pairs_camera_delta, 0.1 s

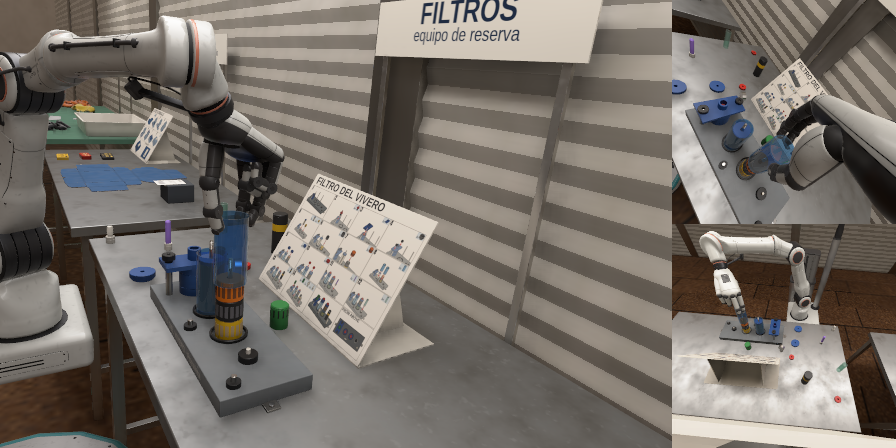R -177 -11 841, -8 96 28, 46 -21 86, 51, tips 22 29 176, 34 102 178, 9 101 178, -15 61 80, -31 60 72. Base. Camera 507, 9 -95 -29

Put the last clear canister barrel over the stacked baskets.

position x=-2 y=+14 z=+4 rotation rx=+0.1 ry=+0.0 rz=+0.0 grip=-15 thumb thumb_x=+1 thumb_y=+19 thumb_z=-3 index index_x=-1 index_y=-10 index_z=-2 middle middle_x=+0 middle_y=-9 middle_z=-2 ring ring_x=+0 ring_y=+0 ring_z=+0 little little_x=+1 little_y=-1 little_z=+0 | base forward=+0 left=+0 turn_left=+0.0
